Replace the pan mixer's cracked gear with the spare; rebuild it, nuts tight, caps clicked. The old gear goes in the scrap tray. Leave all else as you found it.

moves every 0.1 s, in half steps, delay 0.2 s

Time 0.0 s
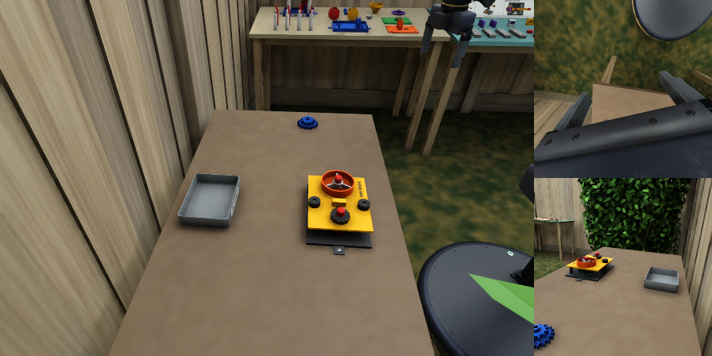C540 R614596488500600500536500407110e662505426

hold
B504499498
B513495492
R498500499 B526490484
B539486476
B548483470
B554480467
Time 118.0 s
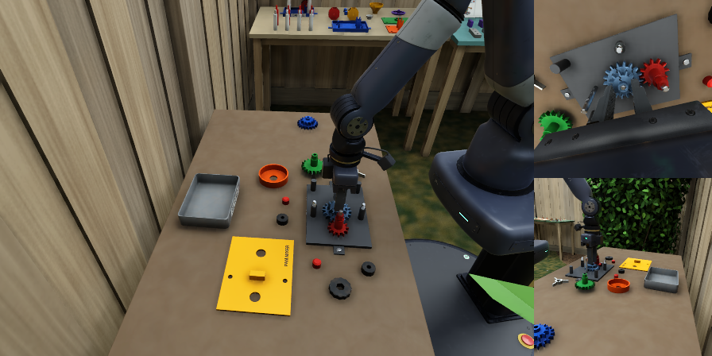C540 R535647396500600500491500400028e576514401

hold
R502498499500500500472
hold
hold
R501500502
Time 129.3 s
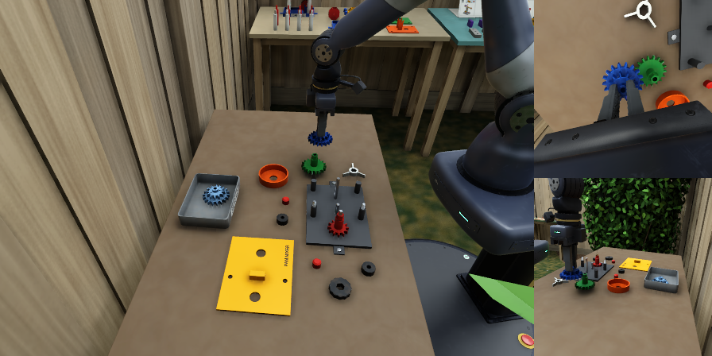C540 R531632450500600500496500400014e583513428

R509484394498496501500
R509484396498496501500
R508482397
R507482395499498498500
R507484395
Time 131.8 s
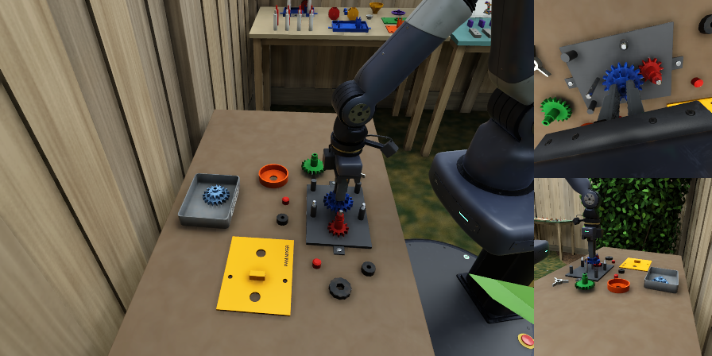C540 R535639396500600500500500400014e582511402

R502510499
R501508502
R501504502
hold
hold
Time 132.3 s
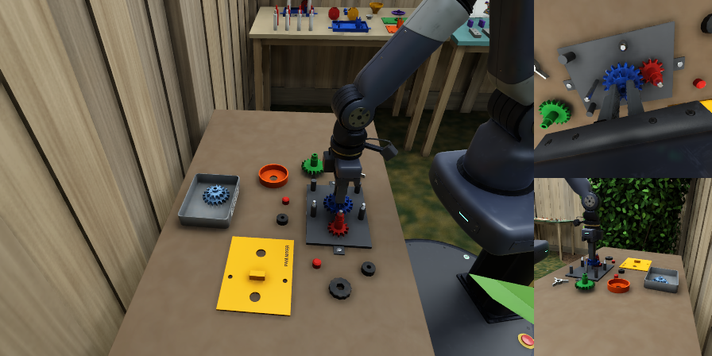C540 R535641396500600500500500400014e580512401

hold
R501510502
R501520502
R500524500
R500520500
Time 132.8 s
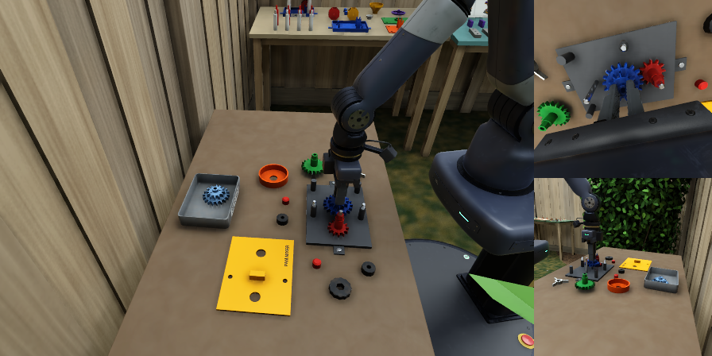C540 R535643396500600500500500400014e579512401

R501516502
R501512502
hold
R502502499
hold
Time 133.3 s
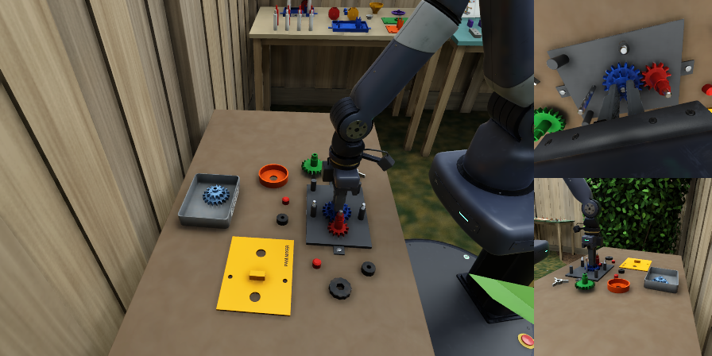C540 R535648396500600500500500400014e575515401

hold
R501500502500500500514
hold
hold
hold
R502496499
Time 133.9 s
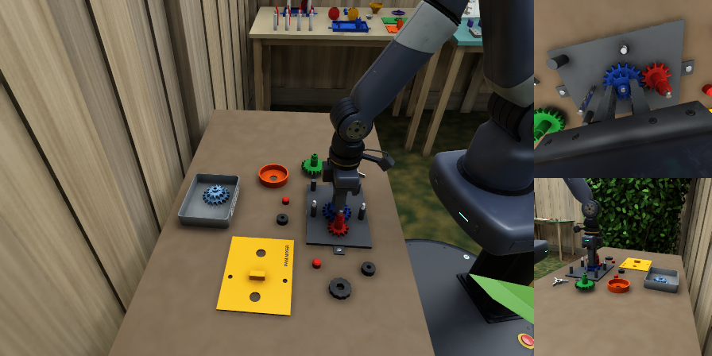C540 R535648396500600500500500400028e575515401

R502482499
R501462502500500500504
R500442504
R498432510
R492442542500502500500
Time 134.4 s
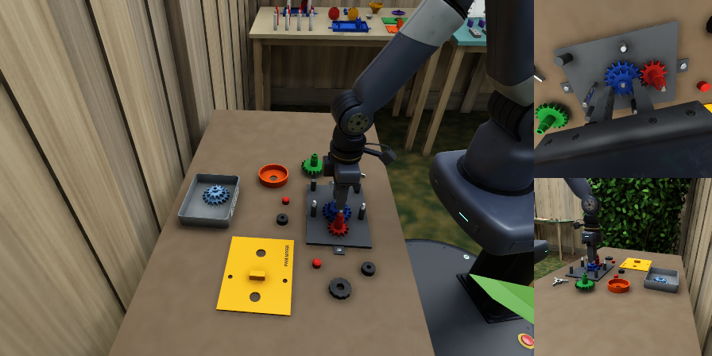C540 R535642396500600500500500400032e578513401

R484462578500504500500
R479484599500506500500
R478498606500506500500
R479504608500506500500
R479506603
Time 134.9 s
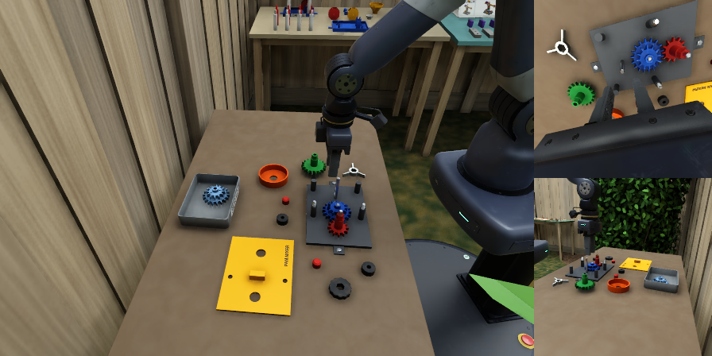C540 R532632413500600500496500400032e586508408

R481506591502504499500
R486508573502506499500
R491516552
R494522532501504502500
R498514514
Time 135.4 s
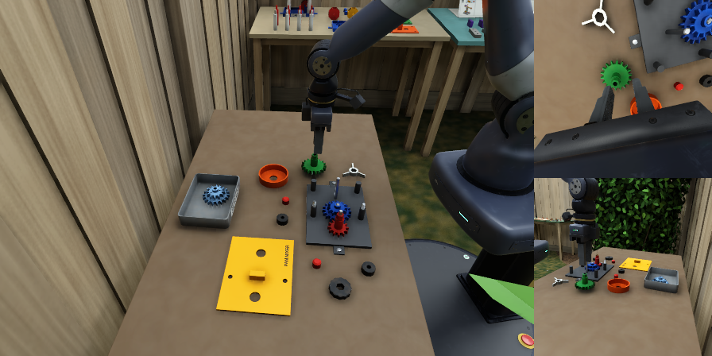C540 R526634437501600499492500400032e581512420

R500504504
hold
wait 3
R501500497
hold
hold
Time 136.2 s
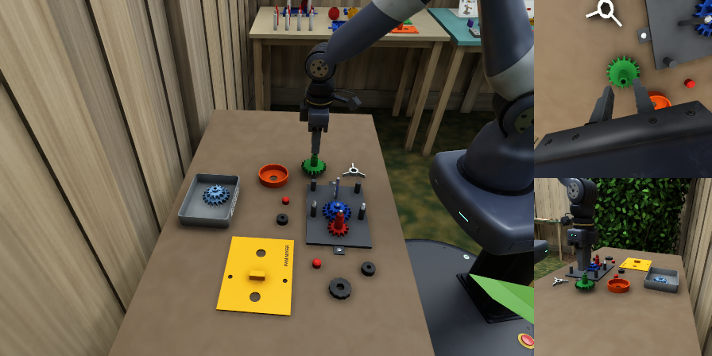C540 R526636440500600500490500400032e578514423

hold
R503516501
R503534501
R503544501
R502544499
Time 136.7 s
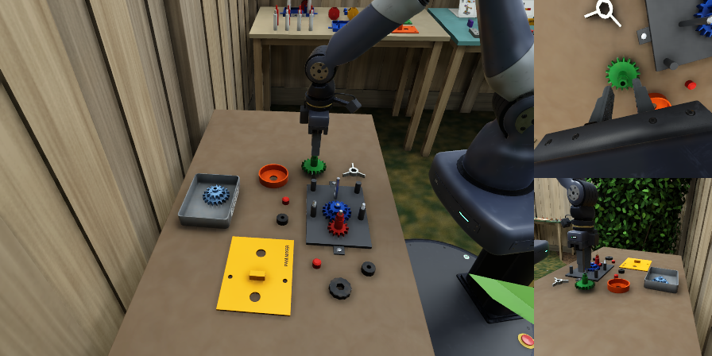C540 R526640439500600500490500400032e576516424

R502536499
R500526500
hold
hold
R503498501
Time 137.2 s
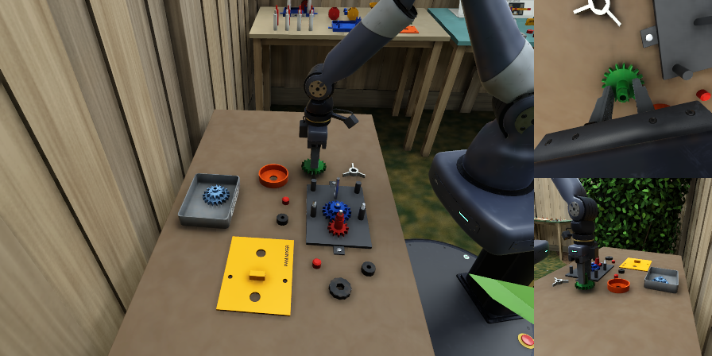C540 R526649439500600500490500400032e571520425

hold
hold
hold
R500500500500500500468
hold
hold
